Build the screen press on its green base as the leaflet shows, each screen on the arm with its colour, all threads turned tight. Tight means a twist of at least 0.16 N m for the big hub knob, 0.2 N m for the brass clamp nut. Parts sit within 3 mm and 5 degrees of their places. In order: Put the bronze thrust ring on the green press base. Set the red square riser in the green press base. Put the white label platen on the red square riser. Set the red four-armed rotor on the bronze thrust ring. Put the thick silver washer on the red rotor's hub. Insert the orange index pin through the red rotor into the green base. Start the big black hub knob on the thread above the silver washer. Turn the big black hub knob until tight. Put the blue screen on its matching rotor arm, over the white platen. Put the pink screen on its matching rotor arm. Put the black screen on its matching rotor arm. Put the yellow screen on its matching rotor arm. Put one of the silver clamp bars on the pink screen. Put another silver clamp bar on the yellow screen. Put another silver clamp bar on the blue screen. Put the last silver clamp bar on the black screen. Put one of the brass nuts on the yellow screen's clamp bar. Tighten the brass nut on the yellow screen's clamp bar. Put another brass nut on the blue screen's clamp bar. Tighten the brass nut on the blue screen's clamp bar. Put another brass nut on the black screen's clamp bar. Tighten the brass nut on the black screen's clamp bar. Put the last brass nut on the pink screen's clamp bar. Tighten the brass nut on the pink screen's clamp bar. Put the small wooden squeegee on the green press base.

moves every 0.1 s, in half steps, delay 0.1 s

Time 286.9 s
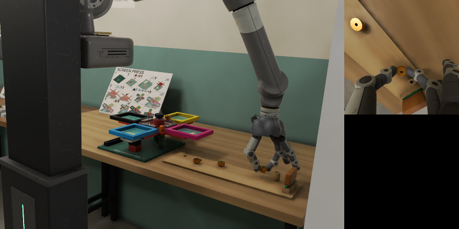C513 R584601523500600500597500523021t500476675i530607671m500521677r470607670e532449522

Ri500495503r500493504
hold
hold
hold
R498464501500482500500
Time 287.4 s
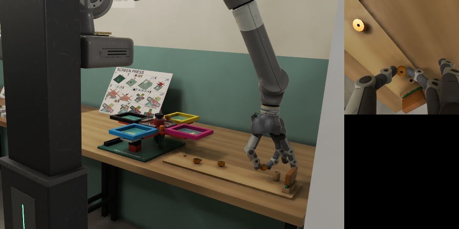C513 R584600523500600500597500523021t500476675i530601674m500521677r470599675e532447522

R495428504500462500500
R478414517502446499500
R455424530500436500500
R436448546498432501500
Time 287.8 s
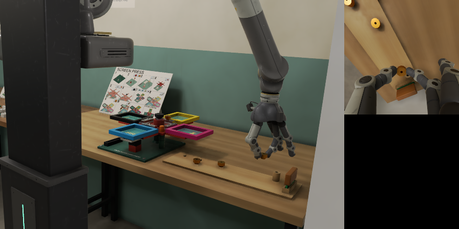C513 R582588525500600501588499547021t500476675i530601674m500521677r470599675e528436520

R422472556499432502500
R417486559501432502500
R415492560500432500500
R413494561500432500500
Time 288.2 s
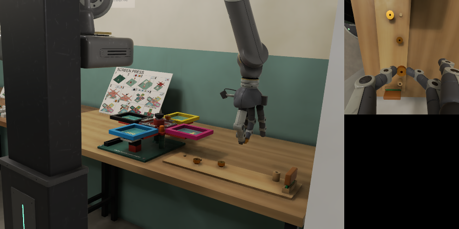C513 R566580536500600501552499585021t500476675i530601674m500521677r470599675e521424521

R414494562499432502500
R415492560499432502500
R417492559501432502500
R415494558501434502500
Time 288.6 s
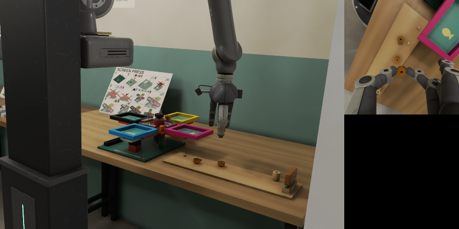C513 R547578549500600500501500600021t500476675i530601674m500521677r470599675e515418528

R415494560500434500500
R415492560500432500500
R413492561500432500500
R415492560500434500500
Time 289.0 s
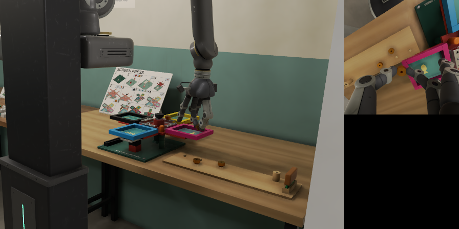C513 R528577562500600500450500587021t500476675i530601674m500521677r470599675e507415537

R415494560501432502500
R415494560501432502500
R417492559500434500500
R415492560500432500500e451496546
